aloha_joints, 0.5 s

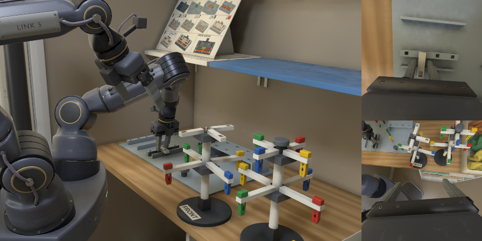R joints -26 -22 2 114 -5 66 -22, 308 -134 405, 38 41 -83, 73 -68 0, 110. L joints -2 64 -84 100 59 50 37, 316 547 43, -12 17 -98, 80 60 0, 30. Torso joints 584. Base. Camera 405 -973 597, -1 96 -28, 100 1 2
[-0.041, 1.120, -1.462, 1.748, 1.028, 0.872, 0.642, 0.27, -0.454, -0.391, 0.029, 1.986, -0.088, 1.157, -0.385, 1.00, 0.584, 0.000, 0.000, 0.000]

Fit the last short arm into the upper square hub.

[-0.035, 1.126, -1.453, 1.748, 1.035, 0.865, 0.639, 0.10, -0.454, -0.391, 0.029, 1.988, -0.088, 1.156, -0.385, 1.00, 0.585, 0.000, 0.000, 0.000]
